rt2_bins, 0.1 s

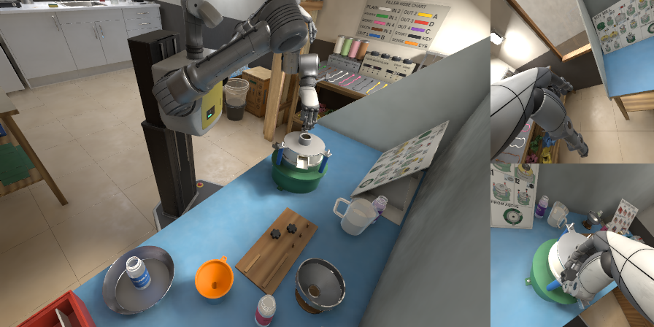R 525 46 986, 0 1 -100, 34 -94 -1, 23, tips 15 30 134, 27 68 135, 7 69 135, -11 46 60. L 386 556 1196, 0 0 -100, -100 0 0, 104, tips 9 10 133, 25 -112 135, 7 -113 135, -11 -113 131. Base. Camera 502 -834 1464, -19 74 -65, 95 30 7

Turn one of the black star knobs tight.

0 128 128 128 128 128 128 213 127 109 134 130 138 132 129 136 132 128 128 128 128 128 128 128 128 128 0 128 128 128 128 128 128 128 128 128 128 128 128 128 128 128
